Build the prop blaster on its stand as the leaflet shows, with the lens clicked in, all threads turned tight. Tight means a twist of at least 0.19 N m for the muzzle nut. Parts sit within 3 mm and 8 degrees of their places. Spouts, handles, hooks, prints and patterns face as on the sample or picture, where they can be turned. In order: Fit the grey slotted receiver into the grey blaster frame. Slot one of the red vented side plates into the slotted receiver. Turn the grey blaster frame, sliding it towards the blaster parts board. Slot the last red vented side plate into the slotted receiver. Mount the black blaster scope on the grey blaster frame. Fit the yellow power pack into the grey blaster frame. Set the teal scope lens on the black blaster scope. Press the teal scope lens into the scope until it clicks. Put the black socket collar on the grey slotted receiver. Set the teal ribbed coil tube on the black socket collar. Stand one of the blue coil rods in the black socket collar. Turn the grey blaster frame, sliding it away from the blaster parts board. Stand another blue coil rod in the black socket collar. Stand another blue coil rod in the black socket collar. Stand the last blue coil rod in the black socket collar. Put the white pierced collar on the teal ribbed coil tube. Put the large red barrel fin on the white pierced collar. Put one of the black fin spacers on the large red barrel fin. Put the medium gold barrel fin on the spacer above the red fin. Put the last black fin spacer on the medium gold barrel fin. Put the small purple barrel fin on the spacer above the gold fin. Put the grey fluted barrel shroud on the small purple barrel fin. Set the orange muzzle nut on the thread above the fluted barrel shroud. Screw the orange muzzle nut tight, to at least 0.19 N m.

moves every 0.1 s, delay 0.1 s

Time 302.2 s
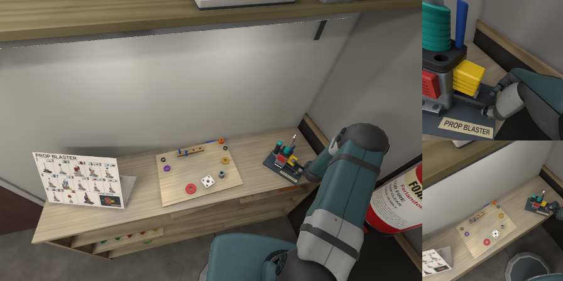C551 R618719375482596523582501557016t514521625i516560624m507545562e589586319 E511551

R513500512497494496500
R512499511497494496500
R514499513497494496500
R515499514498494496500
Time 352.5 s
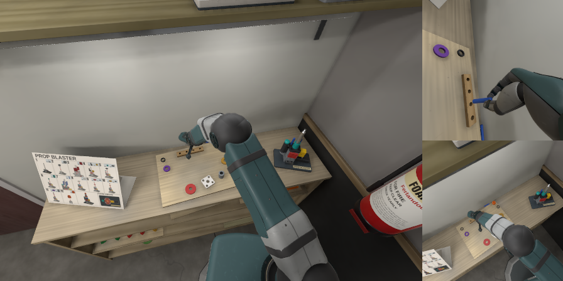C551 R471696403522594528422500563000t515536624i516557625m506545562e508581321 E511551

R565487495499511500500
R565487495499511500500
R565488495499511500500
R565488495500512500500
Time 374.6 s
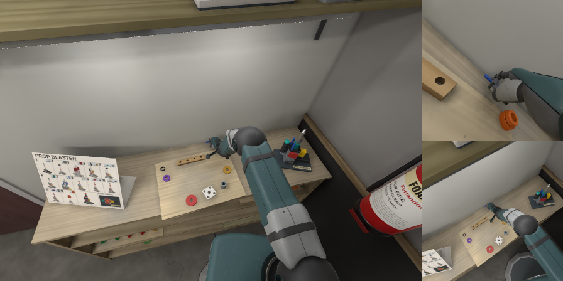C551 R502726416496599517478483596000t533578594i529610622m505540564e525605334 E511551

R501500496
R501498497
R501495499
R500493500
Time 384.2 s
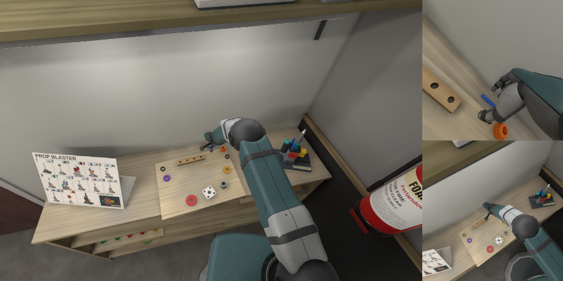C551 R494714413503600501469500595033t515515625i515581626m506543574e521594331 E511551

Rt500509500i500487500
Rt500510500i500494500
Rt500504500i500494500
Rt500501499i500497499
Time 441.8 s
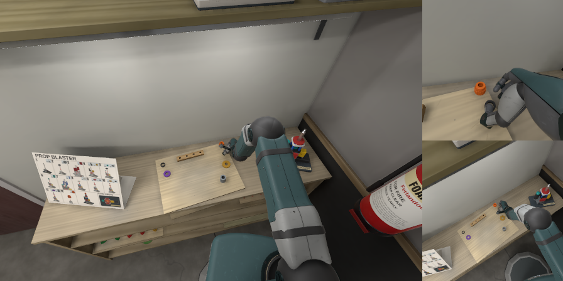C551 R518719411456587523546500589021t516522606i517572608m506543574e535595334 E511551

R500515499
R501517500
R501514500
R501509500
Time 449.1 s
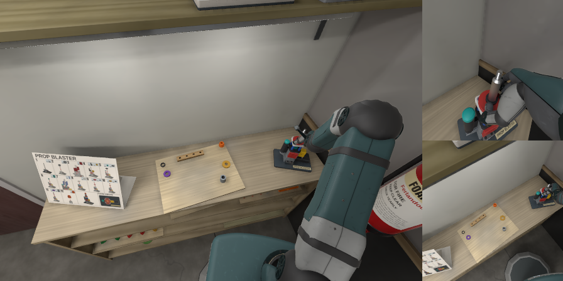C551 R610681398476587543587500549018t518523606i518568608m506544567e576565314 E511551

Rt499500500m500500504
Rm500499505
R500498498m500500505
R500495496m500500503
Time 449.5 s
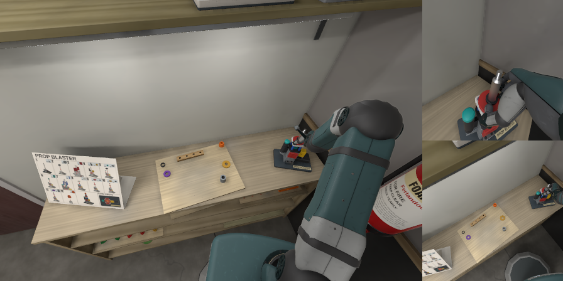C551 R610681398476587543587500549021t516522606i517572608m506543572e576565314 E511551

R500492492500501500500
R500490487
R500489485500501500500
R500491487500501500500
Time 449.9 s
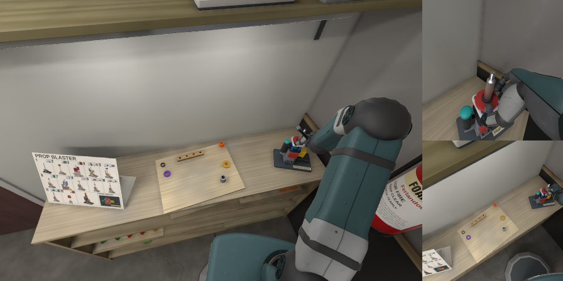C551 R610678393476587543588500548021t516522606i517572608m506544574e576561311 E511551

R500495492
hold
hold
R500500500
hold
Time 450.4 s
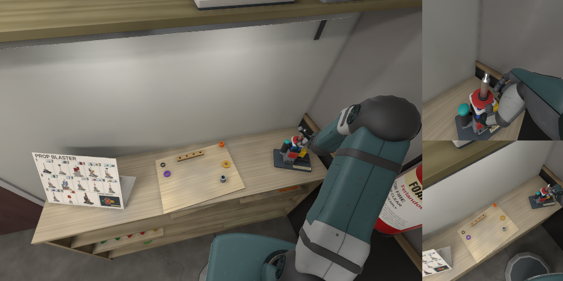C551 R610676391477587544588500548021t516522606i517572608m506544574e575558309 E511551

hold
R494501496t499490505i498510505
R487503491500499500500
R476507486500497500500t499492504
R466511483500495500500
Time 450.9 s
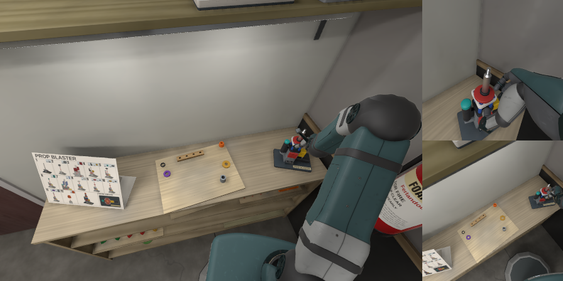C551 R606677388476587543587500549034t516514611i515581613m506544574e574558309 E511551

R455516485500493500500
R448521489500492500500
R444525494500490501500
R444526500500489500500
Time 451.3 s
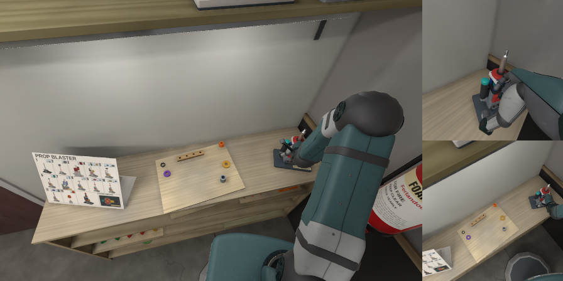C551 R587684382472587541582500558036t515512612i515582613m506544574e569558311 E511551

R444527504500489500500
R444527506500489501500
R444527506500488501500
R444527506500488500500
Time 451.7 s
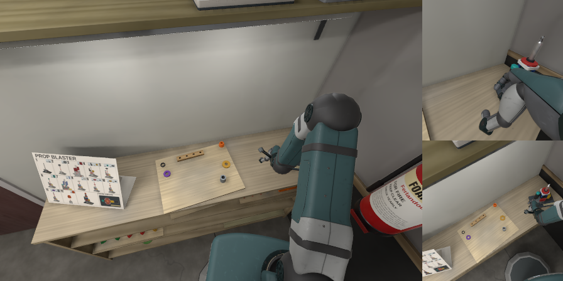C551 R563696383465587535571500570036t515512612i515582613m506544574e560565320 E511551

R444528507500488500500
R444528507500488501500
R445528507500489501500
R446526506500489501500
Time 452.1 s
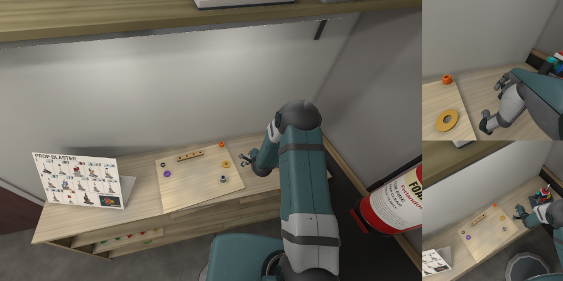C551 R540708386460587528558500582036t515512612i515582613m506544574e548576328 E511551

R452523505500490500500
R460519505501492500500
R471514503501494500500
R481509502500496500500
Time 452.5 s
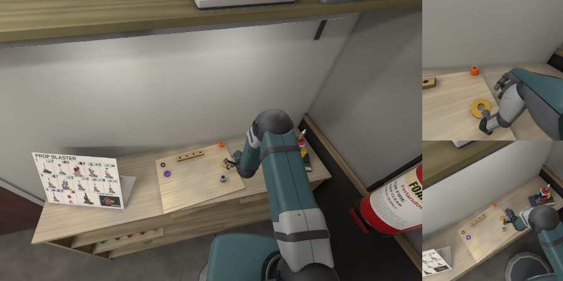C551 R521717388456587523546500589036t515512612i515582613m506544574e537586332 E511551

R491504501
hold
hold
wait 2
R501508499
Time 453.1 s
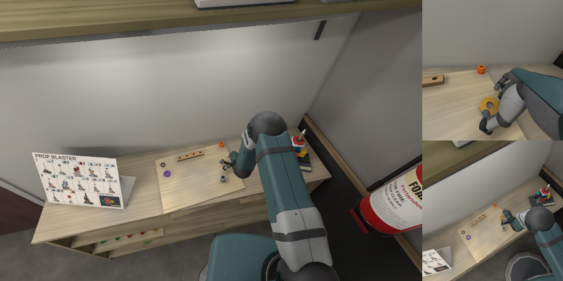C551 R518719389455587522544500590036t515512612i515582613m506544574e534589332 E511551

R501516498
R501518498
R501514500
R501507500
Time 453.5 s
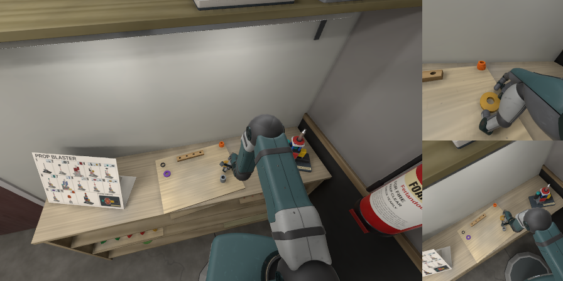C551 R518724388455587522544500590036t515512612i515582613m506544574e533594333 E511551

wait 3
Ri500501501
Rt499499501
Rt498499501
hold
Rt499505495i500497495
R499504500t500505495i500496495
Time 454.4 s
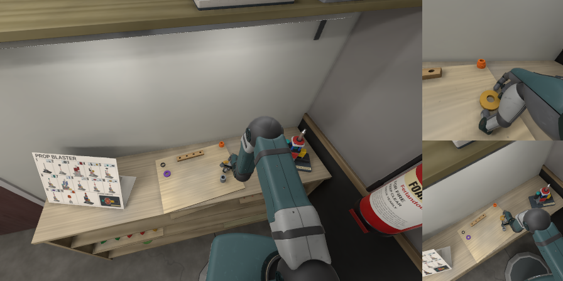C551 R518726388456587522544500590036t516512612i516581613m506544574e534595334 E511551

R498504501i500496496
Rt501504498i501496498
R499501500t500500499i500500499
Rt500502500i500498499m500500499
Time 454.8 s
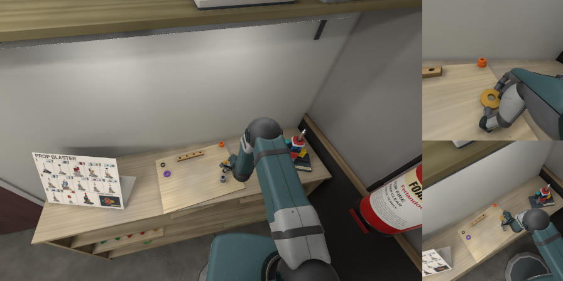C551 R518727388455587522544500590029t516517607i516577608m506544574e533596334 E511551

R500501500t500504500i501497499m500500497
hold
Rt500505499i501495499m500500497
Rm500500497
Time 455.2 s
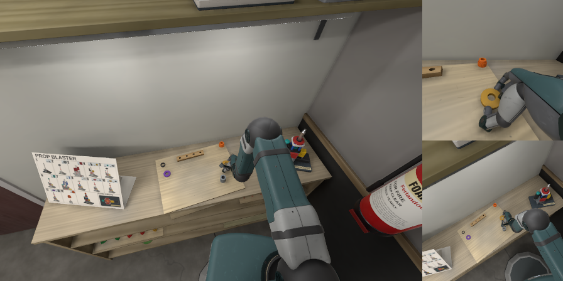C551 R518727388455587522544500590028t517518607i517577607m506544571e533596334 E511551

Rm500500497
Rm500500497
Rm500500497
R500499500
R501493500m500500497
R503485500500501500500
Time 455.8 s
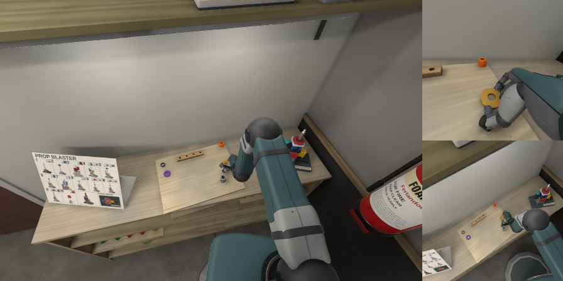C551 R518727388455587522544500590027t517518607i517576607m506544566e533596334 E511551

R511477501500503500500
R520472502500505500500m500501498
R531466503500507500500
R540462504499509500500
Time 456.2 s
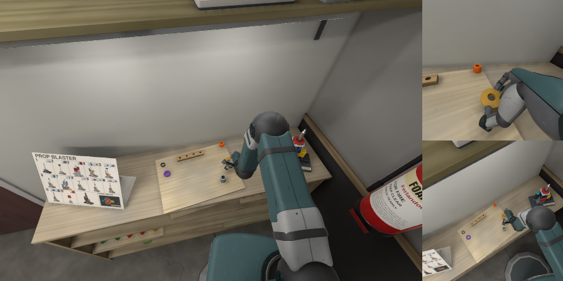C551 R522718389456587523547500588027t516518607i517576607m506544563e536588332 E511551

R546461504499510500500
R548461505500510500500
R549462505500510500500
R550463505500510500500
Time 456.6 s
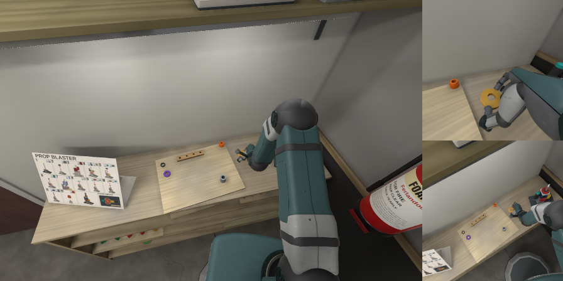C551 R540702391459587529559501581028t516518607i517576607m506545562e547573326 E511551

R551463504500510500500
R551463504500510500500
R550462505500509500500
R550462505500509500500
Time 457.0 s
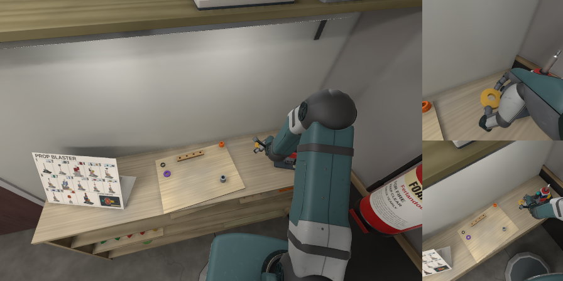C551 R561686393463586535570501571028t516518607i517576607m506545562e556561318 E511551

R551463505500509500500
R551463505499509500500
R551463504499508500500
R550464504500508499500
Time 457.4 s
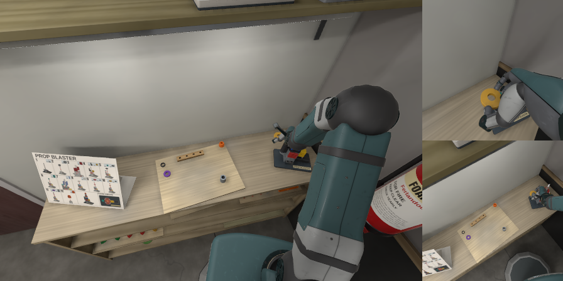C551 R582670395468587539579502561028t516518607i517576607m506545562e563552308 E511551

R546470504500508500500
R541477503500507500500
R532488501500505500500
R523498500500504500500
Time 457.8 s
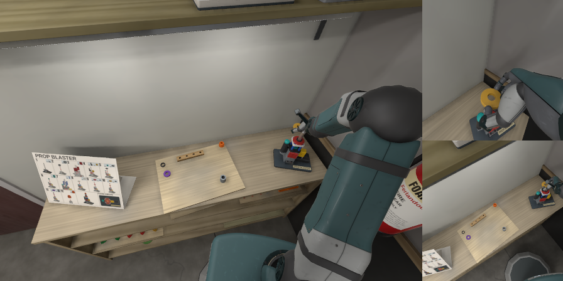C551 R602657397473587542586502552028t516518607i517576607m506545562e567549302 E511551

R515507500
R510510500500501499500
R506507499
hold
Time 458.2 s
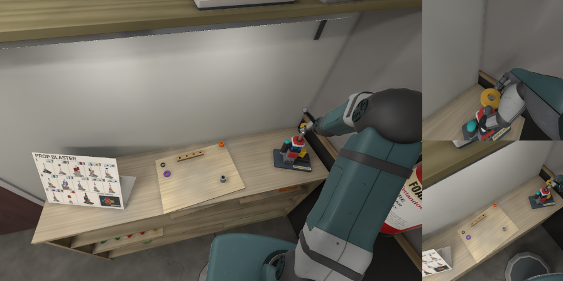C551 R609658397475587543587502549028t516518607i517576607m506545562e570551303 E511551

hold
hold
hold
R500504501499500501500
R500509501498500501500
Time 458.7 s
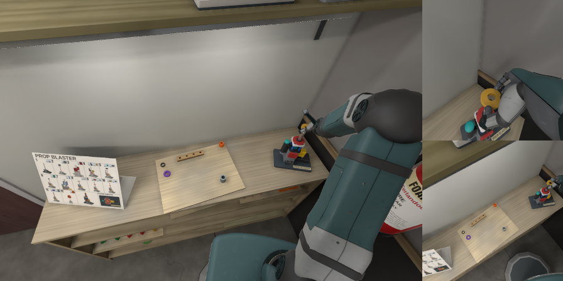C551 R609659397475587543587501548028t516518607i517576607m506545562e571551303 E511551

R500513500
R500514500
R500520500
R500526500
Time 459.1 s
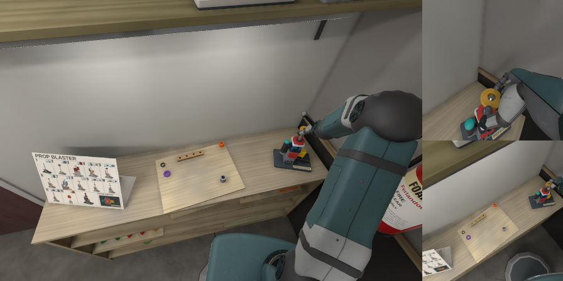C551 R609664397474587541587503548028t516518607i517576607m506545562e572554306 E511551

R501530500
R501529500
R500522499
R500514499
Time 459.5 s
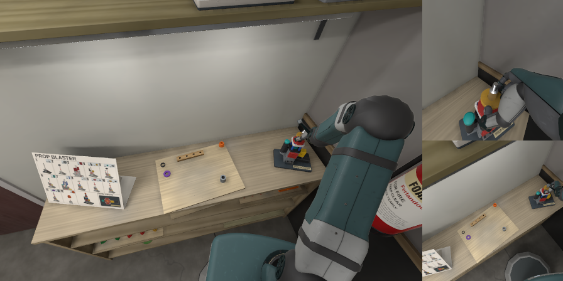C551 R609676397474587541587503548028t516518607i517576607m506545562e575561311 E511551

R500506500
R500502500
hold
hold
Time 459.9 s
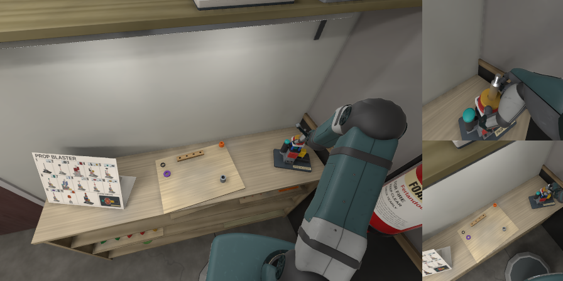C551 R609679397474587541587503548028t516518607i517576607m506545562e575563313 E511551

hold
Rt500502500i500498500
Rt499500500i500499500
Rt500498500i500502500
Rt499496503i499504504
Rt499495504i499505506
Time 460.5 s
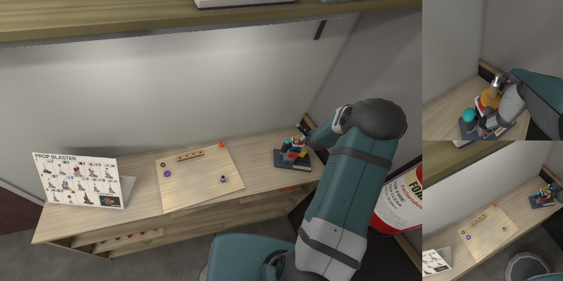C551 R609679397474587541587503548030t516517607i516578608m506545562e575563313 E511551

Rt499496504i499503504m500500501
Rm500499506
hold
R500498498m500500506
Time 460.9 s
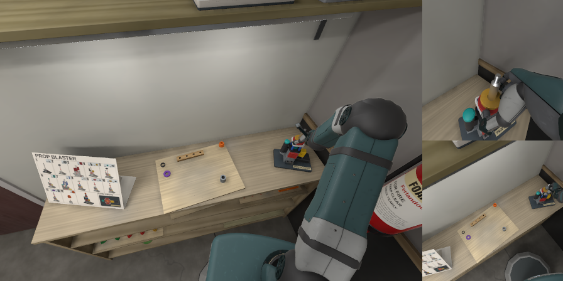C551 R609679397474587541587503548036t515512612i515582613m506544566e575563313 E511551

R500493495m500500506
R499487490500501500500m500500505
R498482485
R495478480m500500502
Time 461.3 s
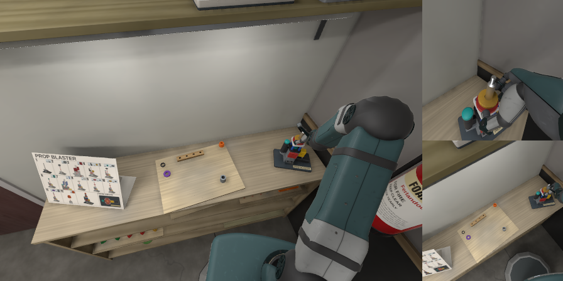C551 R609676394474587542588503548036t515512612i515582613m506544573e575560310 E511551

R491476478
R484479481
R476487489500497500500
R473494496499496500500
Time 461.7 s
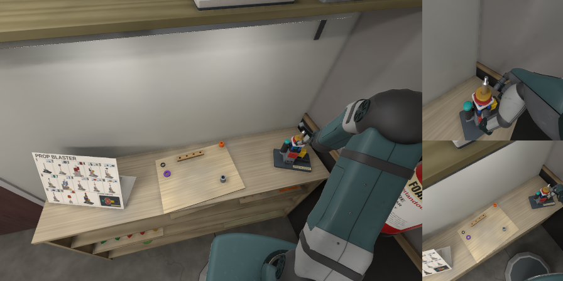C551 R604666386474587542588503548036t515512612i515582613m506544574e571551303 E511551

R477499501499496500500
R485501502500497500500
R493501502
hold
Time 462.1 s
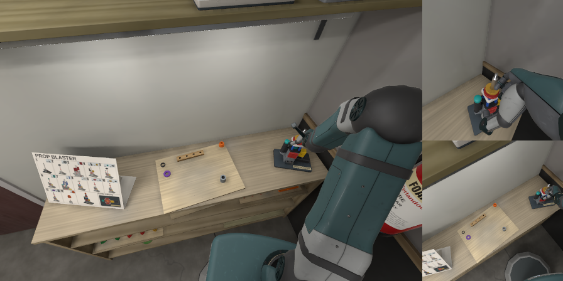C551 R596666386472587540585503553036t515512612i515582613m506544574e567548302 E511551

hold
hold
hold
R492502500500499500500t501510495i501490495
R483505500500497500500t500507499i501493499m500500499
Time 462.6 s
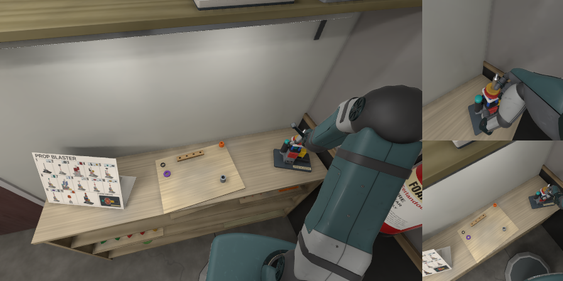C551 R595666386472587540585503553035t515512612i515581613m506544574e567548302 E511551

R470509500500494500500t501502496i501498496m499500500
R459513501500492500500t500499497i500500497m499500500
R449517501500490500500m500500501
R442518501501489500500t500504499i500496500m501500500
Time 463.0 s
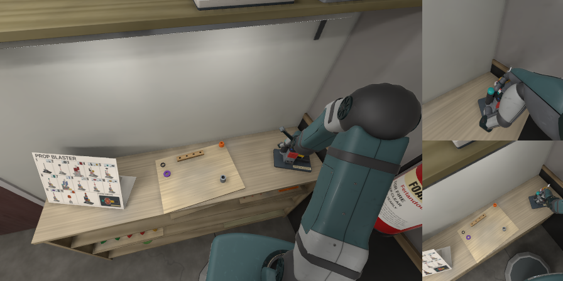C551 R582671386469587537580503560027t516518607i516575607m506544574e563549304 E511551

R438519501501488500500t501506499i501494499m501500499
R437519502500487500500t501515497i502486495m500500497
R437519502500487500500t500501500i500497499m499500500
R437518502500487500500t501506498i501494498m500500499
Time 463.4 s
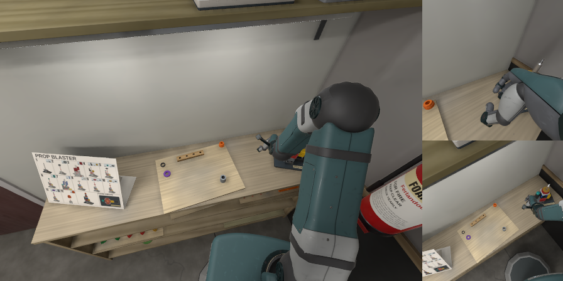C551 R556679386463587531567502574012t517527605i518565605m506544572e554553311 E511551

R437518501500487501500t500494502i499507503m500500502
R437519501500487501500
R437519501501487500500
R437519502501487500500t500498500
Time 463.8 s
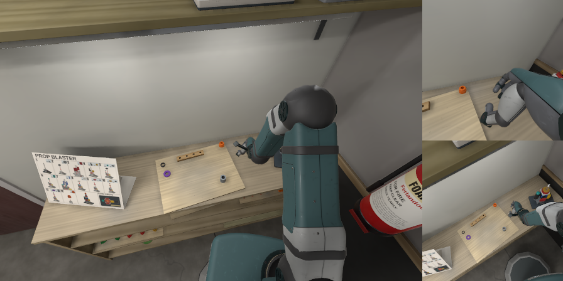C551 R530687386457587524552502585019t517523607i517571607m506544574e543558317 E511551

R437519501500487501500
R437518501500488501500
R437518501501488501500
R437518501501488500500
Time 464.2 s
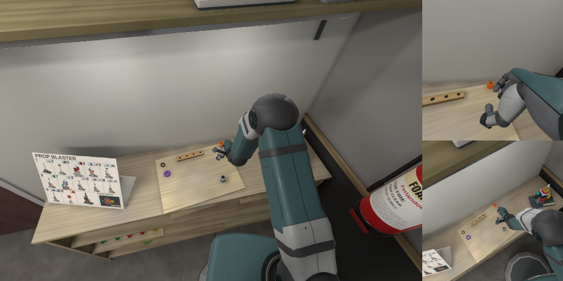C551 R504695387454587516535502594021t517522606i517572608m506544574e529566321 E511551

R437519501500488500500
R437519500500489500500
R438518501501489501500
R438518501501490501500
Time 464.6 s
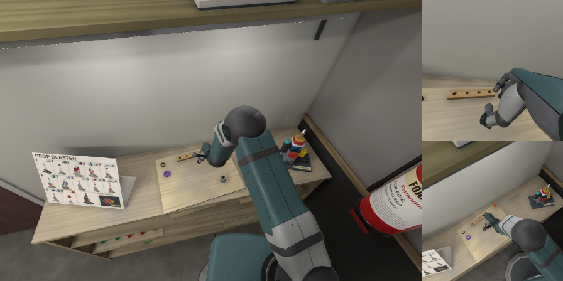C551 R477703387452587508519502598021t517522606i517572608m506544574e516576323 E511551

R438518501500490501500
R439519501500491500500
R439519501501491501500
R440518501501491501500
